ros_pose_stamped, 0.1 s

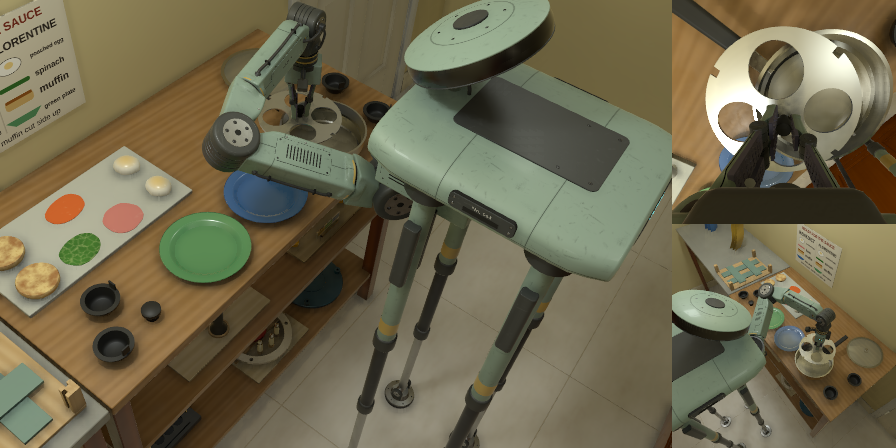R 568 -123 121, 0 0 -100, -81 -59 0, 16. Base. Camera -202 970 1226, 33 -57 -75, -81 -58 9
pose: {position: {x: 0.5677, y: -0.1225, z: 0.1211}, orientation: {x: 0.890, y: -0.455, z: 0.001, w: 0.002}}
gripper: {position: 0.0158}
base: {forward: 0.0000, left: 0.0000, turn_left: 0.000}

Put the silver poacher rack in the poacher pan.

pose: {position: {x: 0.5481, y: -0.1367, z: 0.1201}, orientation: {x: 0.890, y: -0.455, z: 0.001, w: 0.002}}
gripper: {position: 0.0005}
base: {forward: -0.0002, left: 0.0001, turn_left: 0.000}
